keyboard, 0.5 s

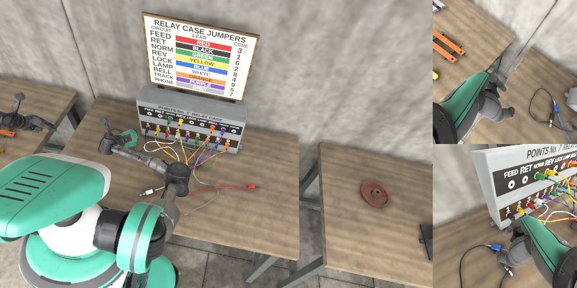R -326 1108 832, -34 77 54, 87 4 49, 27, tips 15 18 124, 15 76 125, 7 44 74, -10 40 66, -22 39 59. L -634 1033 795, 73 68 10, 54 -48 -69, 27, tips 15 -17 125, 16 -76 125, 6 -43 74, -10 -40 66, -21 -39 60. Base. Camera 2055, 8 80 59, 99 -11 0

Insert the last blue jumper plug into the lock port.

R> a11 f33 w31 i1 q1 l2 x1
